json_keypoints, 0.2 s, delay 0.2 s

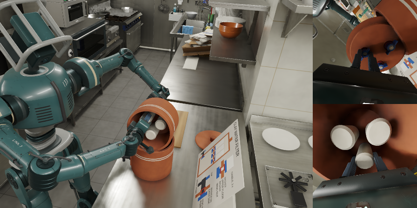R 400 232 284, -27 96 -10, -44 -22 -87, 48. L 367 352 271, 26 -96 11, 81 16 -57, 20. Base. Camera 887 -552 919, -42 75 -51, 86 51 4
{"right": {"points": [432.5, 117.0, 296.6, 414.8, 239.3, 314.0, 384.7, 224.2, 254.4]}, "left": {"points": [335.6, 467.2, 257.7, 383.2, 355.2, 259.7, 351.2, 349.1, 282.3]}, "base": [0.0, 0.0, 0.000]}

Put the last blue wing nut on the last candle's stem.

{"right": {"points": [432.6, 116.8, 296.6, 429.0, 239.8, 286.2, 372.7, 223.6, 280.4]}, "left": {"points": [336.8, 466.2, 258.2, 377.2, 353.3, 269.5, 358.0, 348.6, 273.7]}, "base": [-0.2, 0.1, 0.000]}
